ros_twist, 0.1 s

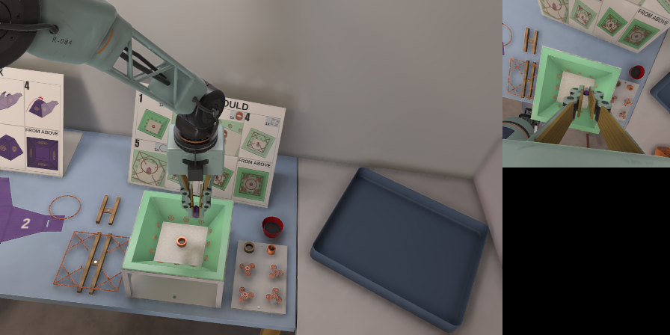R 595 -408 198, 1 -2 -100, 14 -99 2, 13. Camera -108 -509 1126, 68 -2 -73, 9 -99 10

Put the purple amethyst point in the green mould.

twist: {linear: {x: -0.087, y: 0.076, z: -0.124}, angular: {x: 0.00, y: 0.00, z: 0.00}}
gripper: {position: 0.011}
